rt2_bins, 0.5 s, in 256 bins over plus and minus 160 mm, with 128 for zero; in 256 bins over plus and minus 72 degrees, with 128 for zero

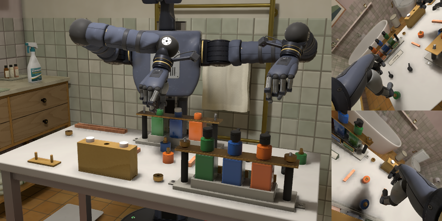R 542 36 997, 0 -2 -100, 96 -27 0, 22, tips 16 21 106, 17 73 108, 6 44 74, -10 40 66, -21 39 59. L 530 390 1041, 0 0 -100, -87 50 0, 36, tips 15 -12 112, 15 -82 113, 6 -43 74, -10 -40 66, -21 -39 60. Base. Camera 1655 211 1277, -96 -13 -24, -13 99 0

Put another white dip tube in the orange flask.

0 211 91 111 129 128 128 197 128 128 128 128 128 128 128 128 128 128 128 128 128 128 128 128 128 128 128 128 128 159 128 128 128 128 128 128 128 128 128 128 128 128 128 128 128 128 128 128
